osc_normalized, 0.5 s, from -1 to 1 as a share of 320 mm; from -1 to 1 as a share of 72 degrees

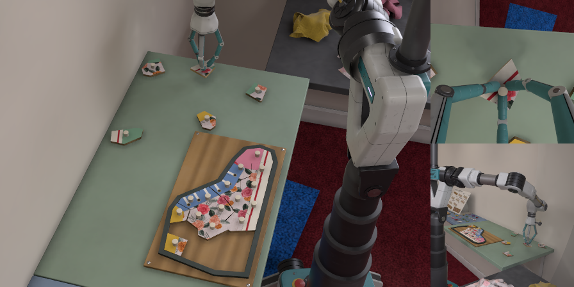R 337 -586 66, 1 0 -100, -69 72 -1, 9, tips 0 -10 200, 10 6 200, -10 6 200. Base. Camera 462 1004 1420, -7 -68 -73, -100 9 1

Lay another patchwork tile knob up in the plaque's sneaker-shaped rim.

[-0.027, 0.424, 0.022, -0.002, 0.004, 0.646, 1.00, 0.000, 0.000, 0.000, 0.000, 0.000, 0.000, 0.000, 0.000, 0.000, 0.000, 0.000, 0.000]
